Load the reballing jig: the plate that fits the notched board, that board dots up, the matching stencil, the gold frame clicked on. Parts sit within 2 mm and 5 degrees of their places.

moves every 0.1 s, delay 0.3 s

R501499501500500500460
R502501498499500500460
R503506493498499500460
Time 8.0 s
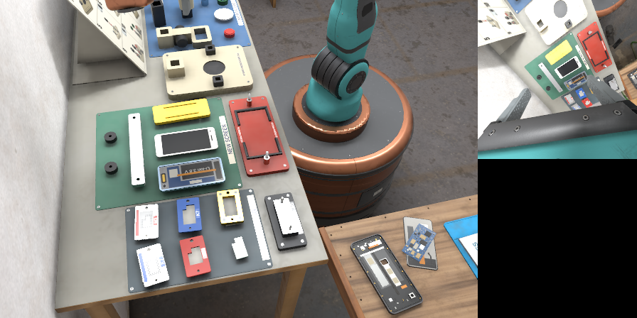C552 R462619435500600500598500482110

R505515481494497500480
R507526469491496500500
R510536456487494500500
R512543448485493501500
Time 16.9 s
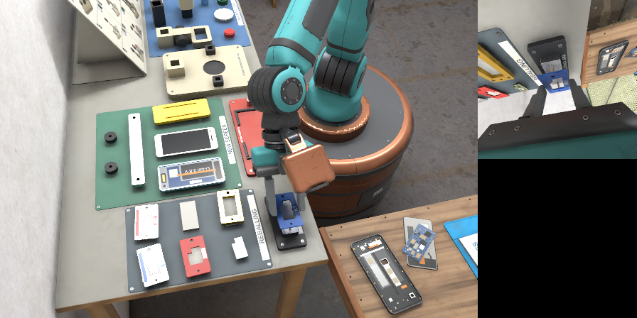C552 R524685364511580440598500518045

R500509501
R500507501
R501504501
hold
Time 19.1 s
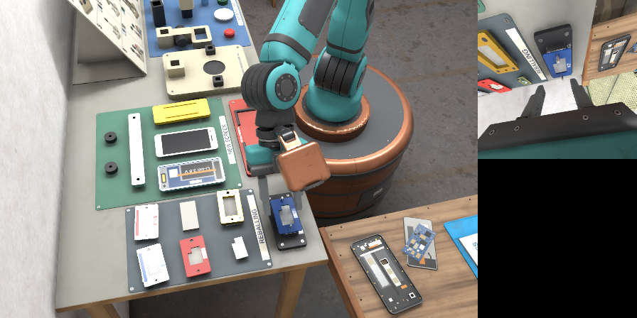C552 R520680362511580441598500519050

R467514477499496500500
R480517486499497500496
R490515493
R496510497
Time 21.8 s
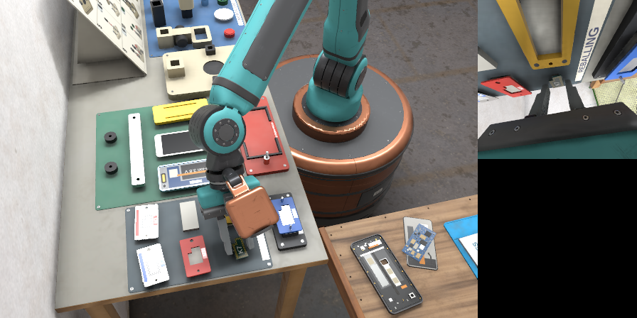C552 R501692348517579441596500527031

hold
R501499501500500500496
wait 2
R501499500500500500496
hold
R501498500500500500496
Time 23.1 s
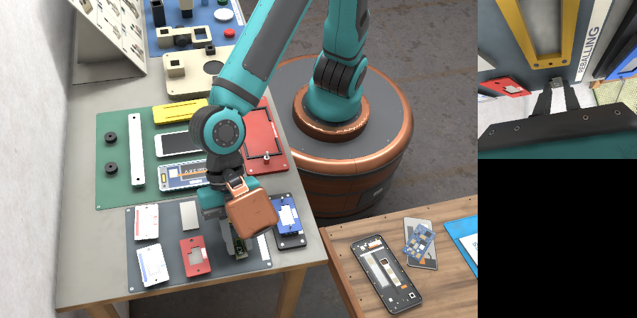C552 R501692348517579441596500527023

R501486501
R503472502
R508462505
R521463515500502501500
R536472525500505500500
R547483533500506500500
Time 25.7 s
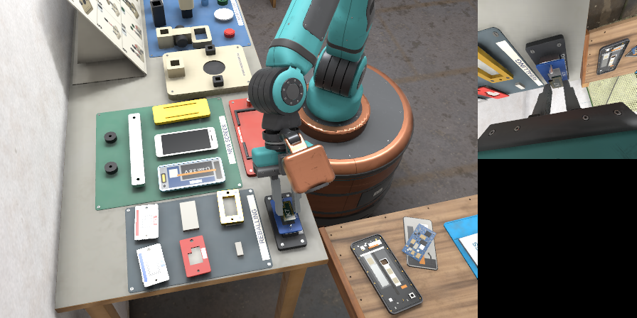C552 R524685364510579440599500517023

R500506501504500504500
R501504501
hold
R502501500
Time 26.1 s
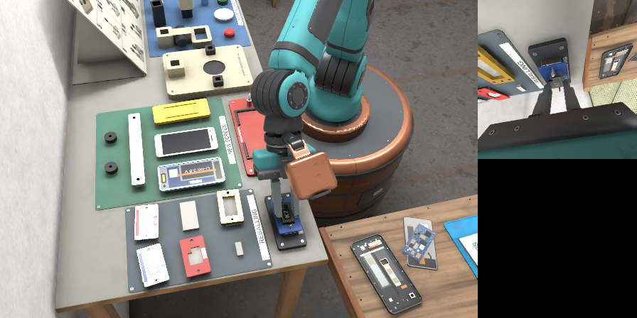C552 R524687364507583444598504517023

R503500500
R503500499
hold
R501499499
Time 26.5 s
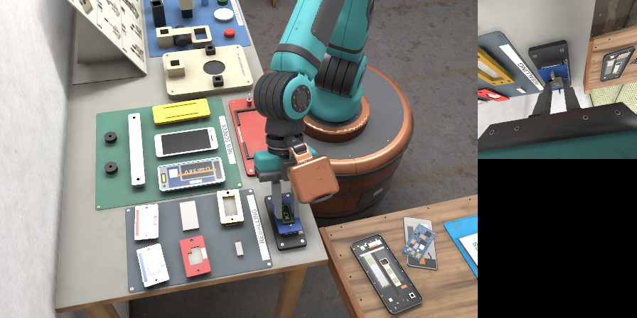C552 R524688364506583445598504517023

hold
R501499499500499500510
R501499499500500500506
hold
hold
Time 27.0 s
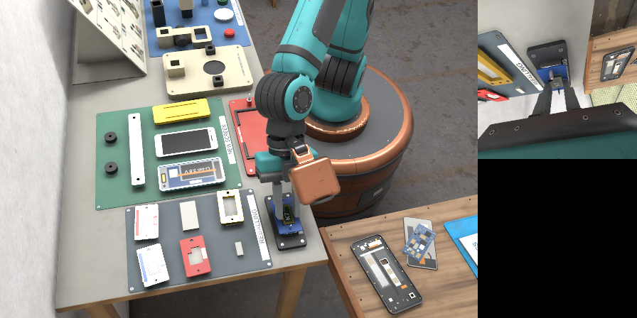C552 R524688364506583445598504517023

hold
R500498501
R500496501
hold
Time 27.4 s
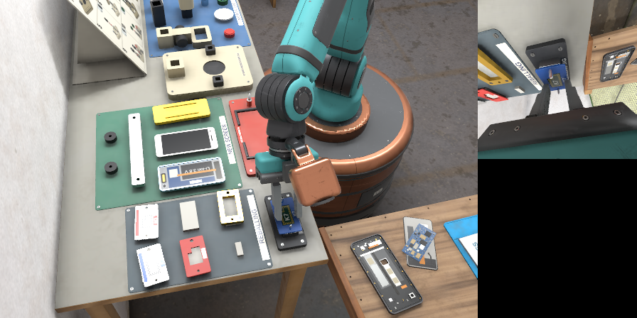C552 R524688363506584445598504517029

R500496501500500500503
hold
hold
hold
hold
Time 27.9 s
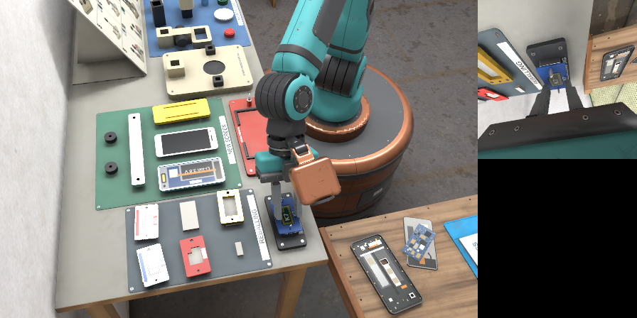C552 R524687364506584445598504517032

hold
R501492501
R499485500
R489477496499499500500
R475474491499498499526
R457480484498497499500
R443488478498496498500
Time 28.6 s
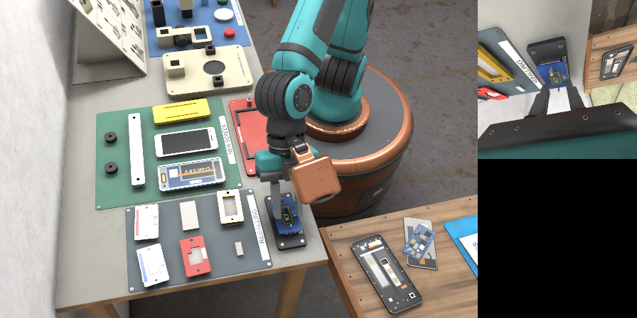C552 R524686364506584445598504517032

R434496475498496498500
R430499474498496498500
R429500474498496498500
R428500474497495499500
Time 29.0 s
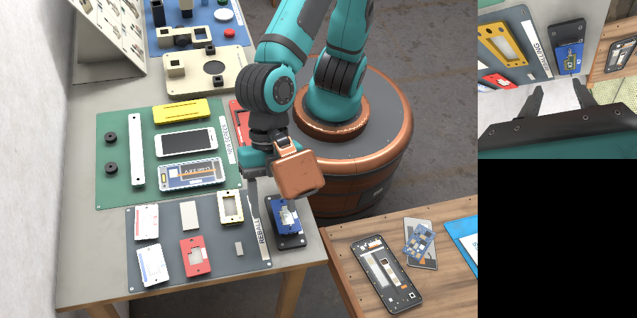C552 R514679360508583444598504520058

R428500474497495499500
R429500474497496499500
R432500475498496499500
R437501476498496498500
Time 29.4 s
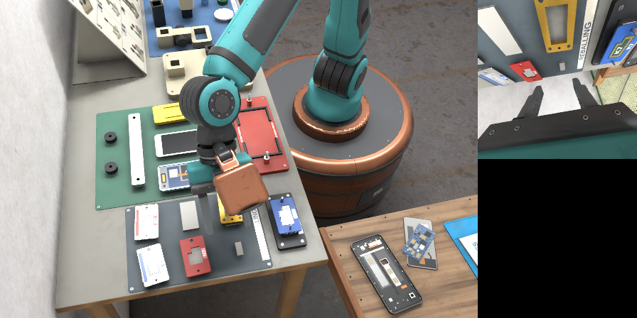C552 R490680351513581443597501525058

R447507480
R459513485498498499500
R475516491
R488516496
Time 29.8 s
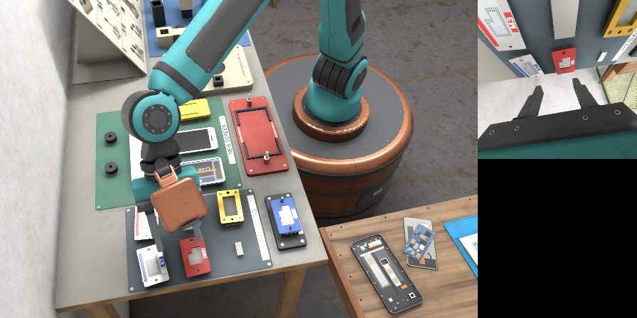C552 R469680343518580442596500530058

R496511499
hold
hold
hold
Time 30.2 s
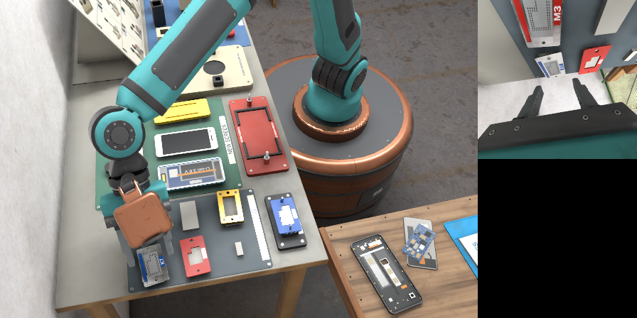C552 R460685340519579441595500531058

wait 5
R501503501
R501508501
R501513501
R501514501500499500497
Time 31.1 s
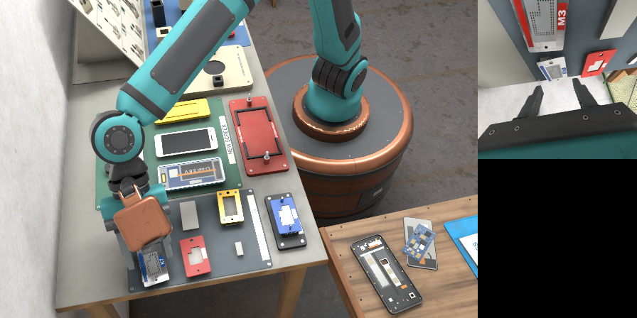C552 R460686340519579441595500531058

R501511501
R501508501500500500497
hold
hold
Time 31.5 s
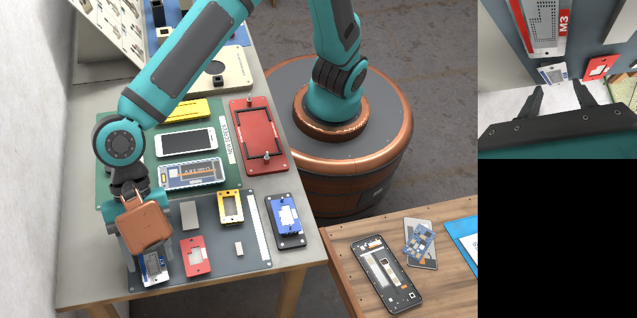C552 R460690340519579441595500531055

R501500500
hold
R501499500500500500497
hold
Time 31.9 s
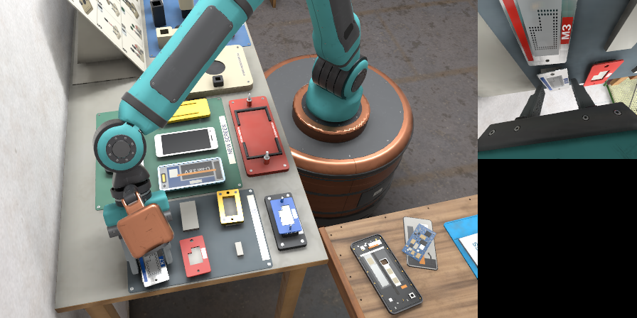C552 R460692341519579441595500531052

R501498501500500500497
hold
R500498501500500500497
hold
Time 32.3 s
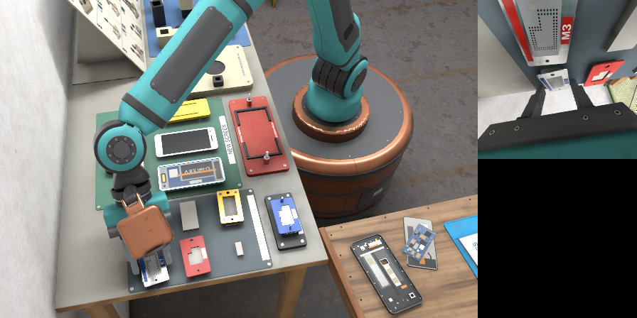C552 R460692340519579441595500531046

R501498501500500500497
R501499501500500500497
R501499501500500500497
hold
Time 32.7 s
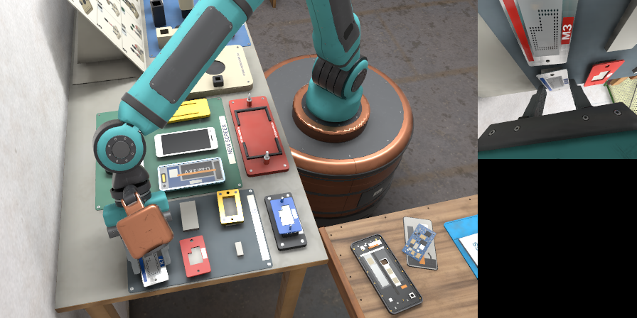C552 R460692340519579441595500531045

R501498500500500501497
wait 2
R501498501500500500500
hold
R501495501
R501490501
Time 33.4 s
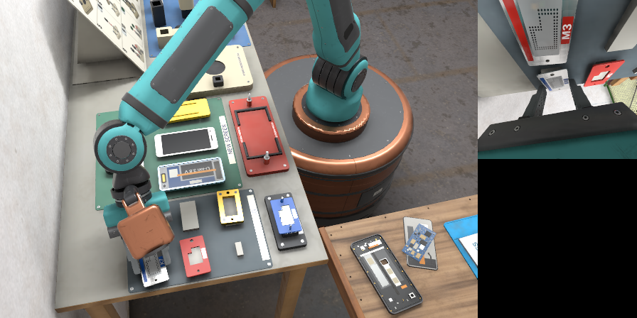C552 R460692340519579442595500531045

R503479501
R507465503
R519462508
R536468515500502500500
R552480521500503500500
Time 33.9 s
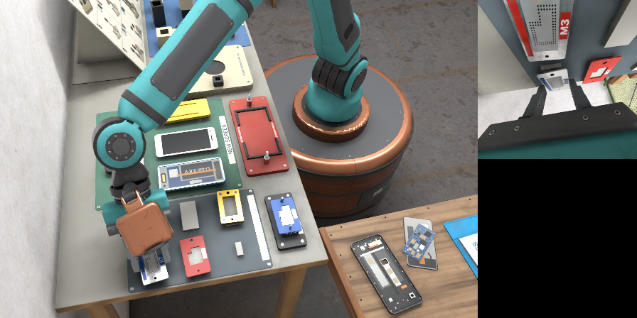C552 R460689340519579442595500531045

R563490525500504500500
R568494526500504500500
R569496527500505500500
R569497527500505500500
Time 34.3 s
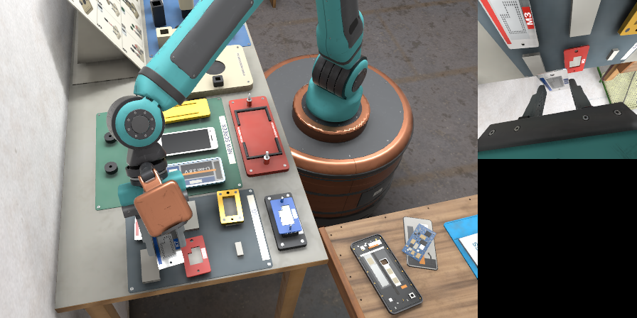C552 R471681344518579441596500529045

R568497528500504500500
R568497528500504500500
R567497527500504500500
R564497526500504500500
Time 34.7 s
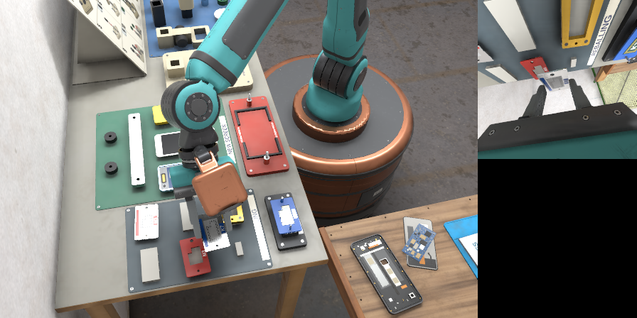C552 R494680353514579440597500523045

R559497523500503500500
R549500520500503500500
R538504515
R526508511
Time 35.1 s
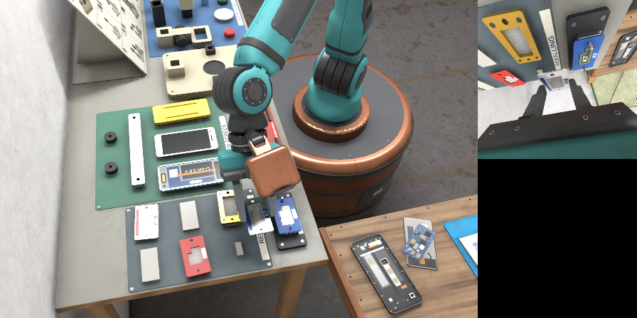C552 R513679360511579439598501519045

R515510506
R508510504
hold
R501503501
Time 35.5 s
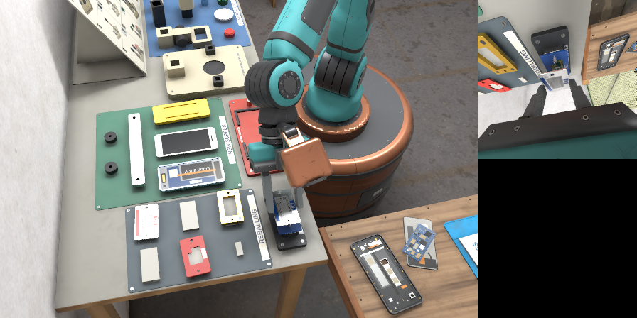C552 R523681364510579439598501517045

hold
hold
hold
hold
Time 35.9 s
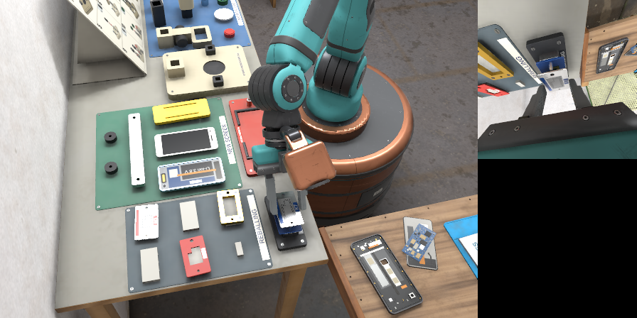C552 R524683364510579439598500518045

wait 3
R500501501
R500503501
R500505501
R501505501
R501506501
R501508501
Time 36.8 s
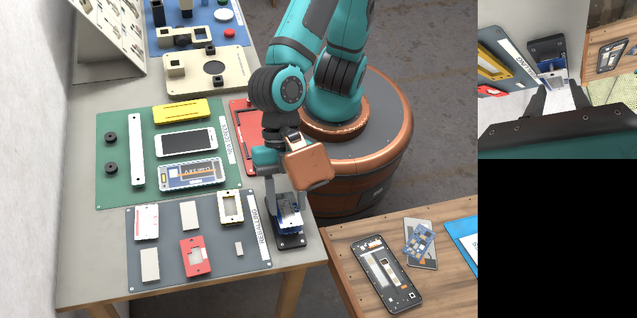C552 R524684364511579439598500518045

R501508501
R501508501
hold
hold
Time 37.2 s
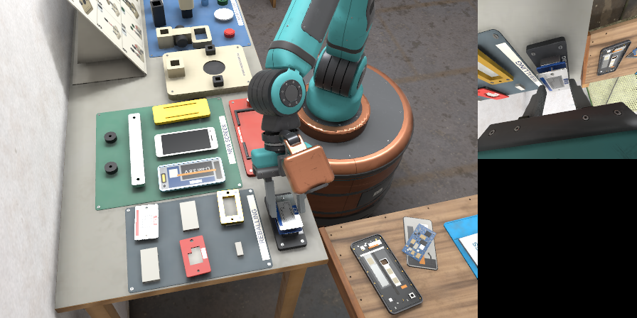C552 R524686364510579439598500518045

hold
hold
R500499501500500500510
hold
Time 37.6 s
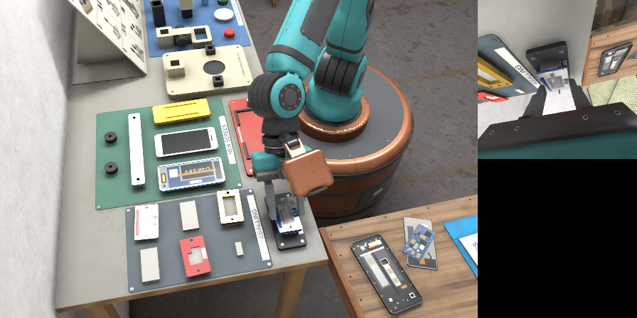C552 R524688364510579439598501517045

hold
hold
R501499500
hold
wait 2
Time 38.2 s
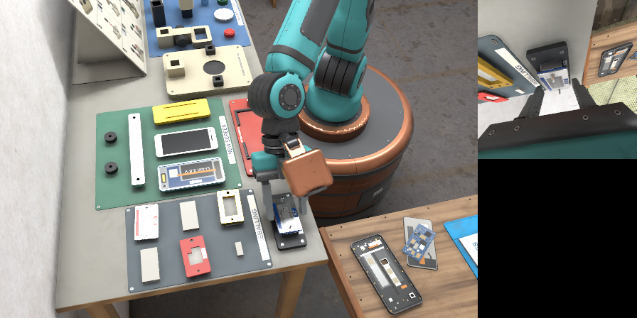C552 R524688364510579439598501517055

R500493501
R499486501
R494475503
R485469505500501500503
R468474509501502500500
R452484512502503500500
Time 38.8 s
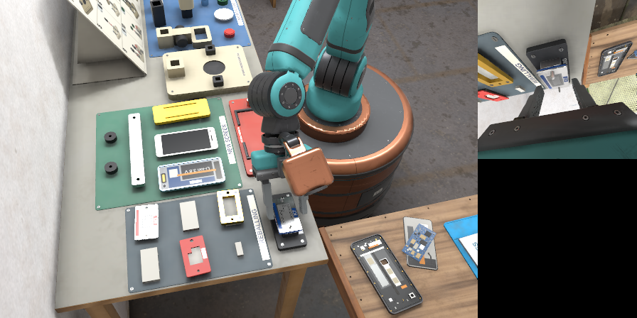C552 R524685364510579439598500518055

R441494515502503500500
R439500515502503500500
R448506514
R460512511501502501500
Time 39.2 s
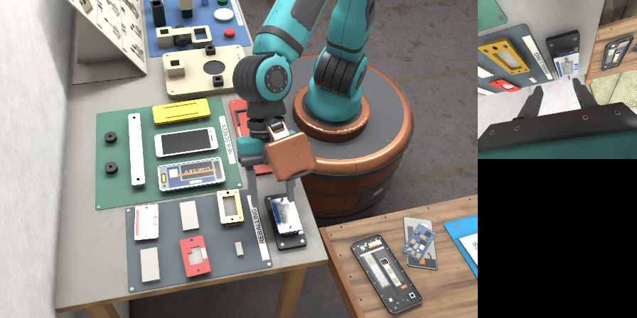C552 R514679367509579440599500516058

R475516507
R487514504
R495510502
hold
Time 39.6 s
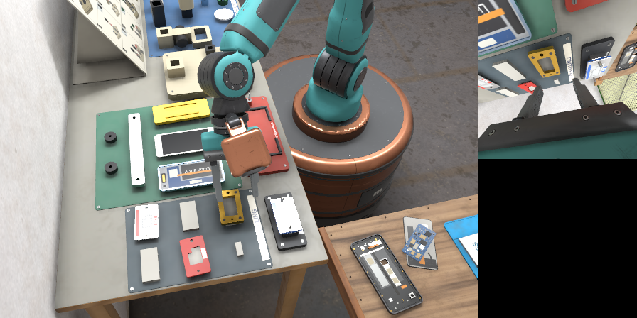C552 R498682371508580441599500513058

hold
hold
hold
hold
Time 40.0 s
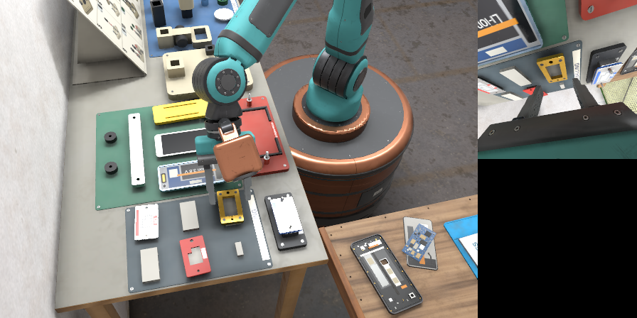C552 R496685371507580441599500513058

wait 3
R501504501
R501510501
R501515501
R501517500500500500494
R501514501
R501510500
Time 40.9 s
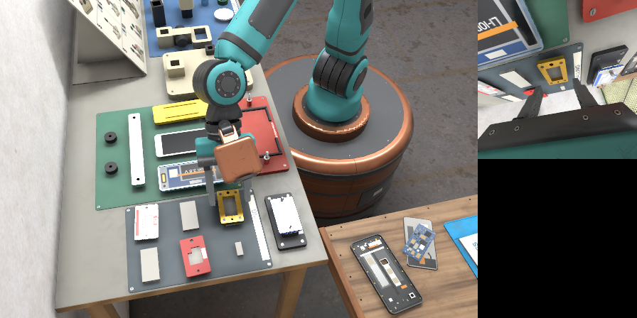C552 R496687371507580441599500513058

hold
hold
R501500501
R501499501500500500493
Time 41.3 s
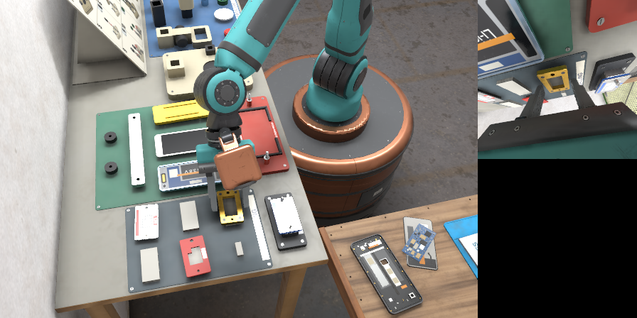C552 R496691371507580441599500513052

hold
R501499501500500500493
hold
R501499501500500500493
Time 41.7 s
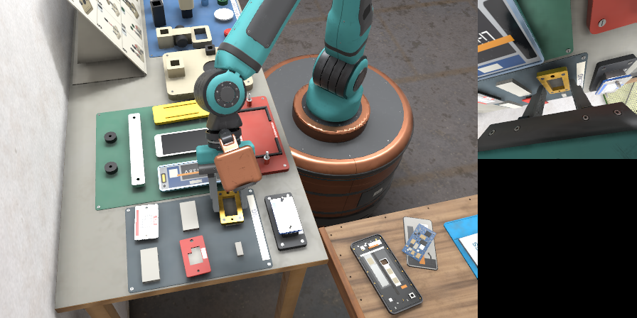C552 R496692371507580441599500513046

R501499501500500500504
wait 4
R501492500
R502485500
R509471498
R519461497
R537463492500498500500
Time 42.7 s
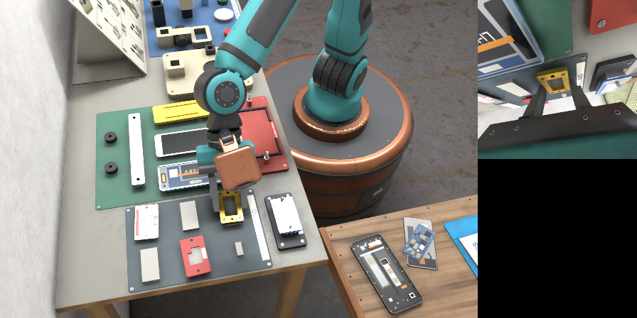C552 R496692371508581441599500513045

R553472489500497500500
R561484486
R561492486500497500500
R551499489499497500500
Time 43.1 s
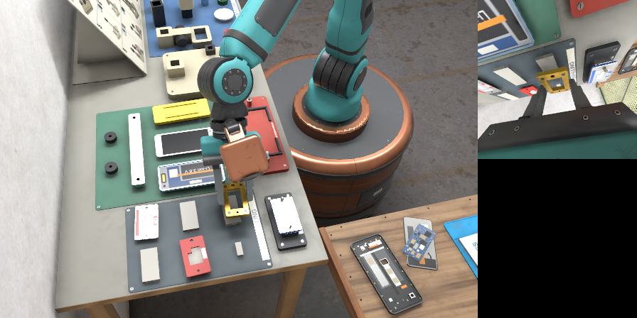C552 R500682370508581441599500513045

R539504492
R525508495
R514509498
R506508500
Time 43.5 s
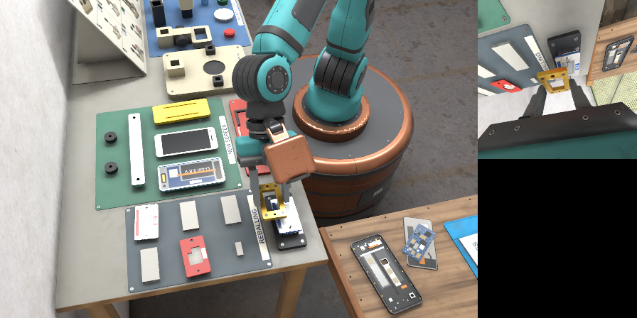C552 R519679365509581442599501517045

R502505501
hold
hold
hold
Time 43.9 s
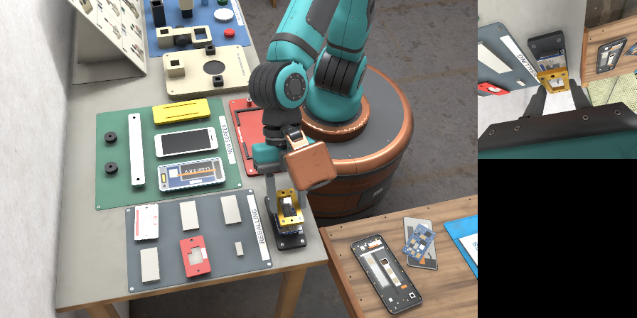C552 R524682364510580441598500517045

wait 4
R500500500
R500502500
R500503500
R500505501
R501506501
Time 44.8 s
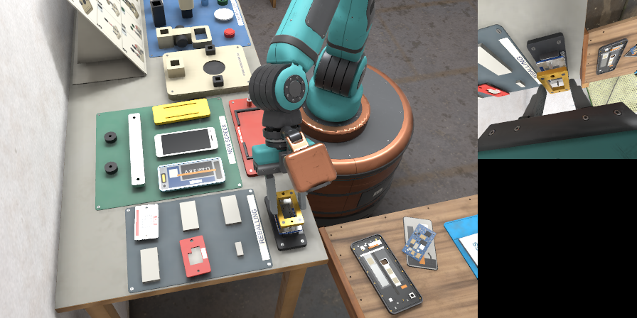C552 R524683364510580441598500517045

R501507501
R501507501
R501505501
R500503501
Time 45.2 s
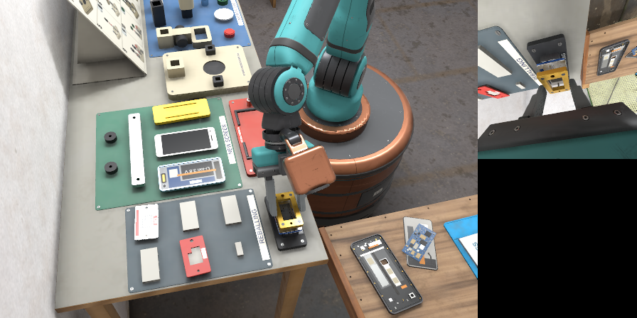C552 R524684364510580441598500517045

hold
hold
hold
hold
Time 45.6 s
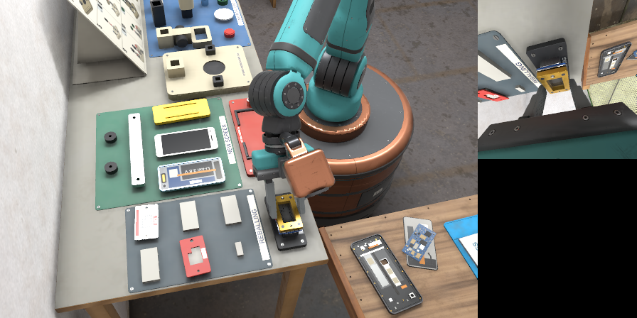C552 R524687364510580441598500517045

R501501501
R501502501
R501504501
R501504501
hold
R501504501501500500500
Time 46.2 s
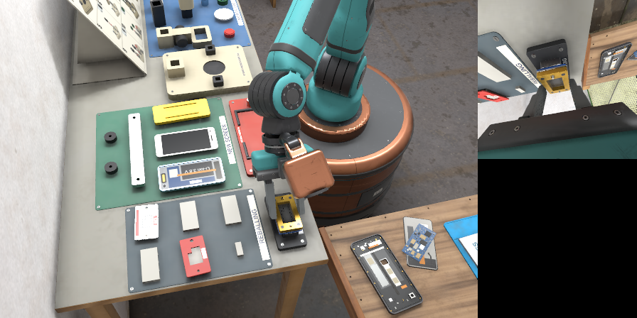C552 R524687364510580441598500517045

R501502501
R501500501
R501499501
R501497501
hold
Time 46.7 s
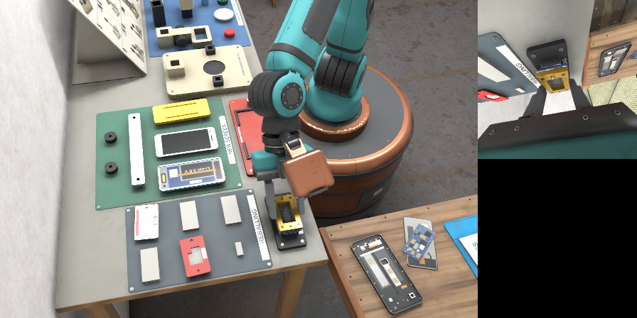C552 R524687364510580441598500517045

hold
R501496501
hold
hold
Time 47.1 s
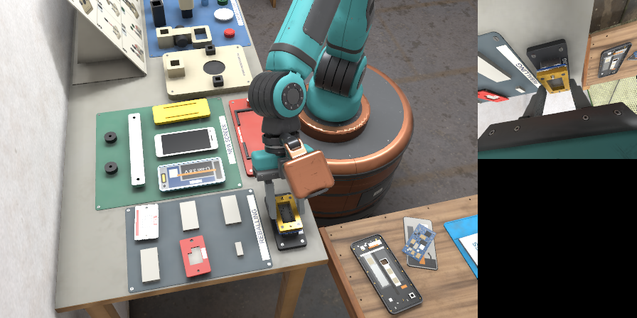C552 R524687364510581442598500517045

R501496501500500500515
hold
R501497501
hold
R500497500
R500492501
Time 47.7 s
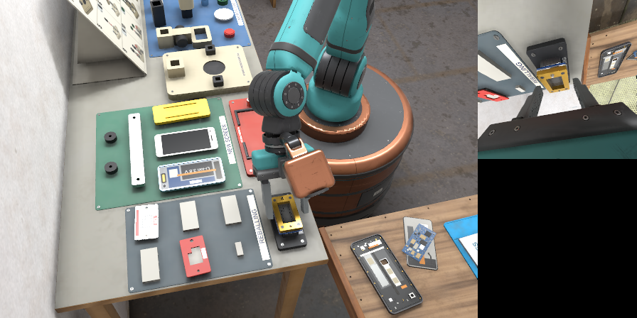C552 R524686364510581442598500517060

R500482502
R500469505
R499458511
R497452519
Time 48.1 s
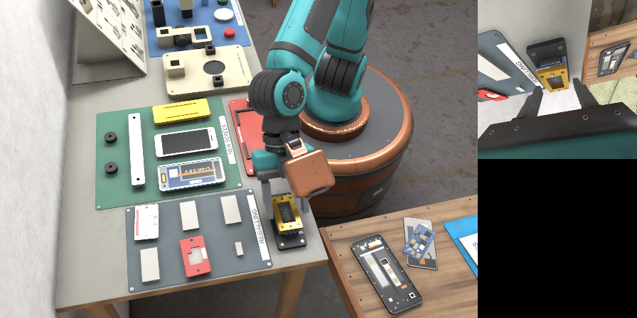C552 R524685364510581442598500517060

R496453525
R496458525
R497466521
R498476515
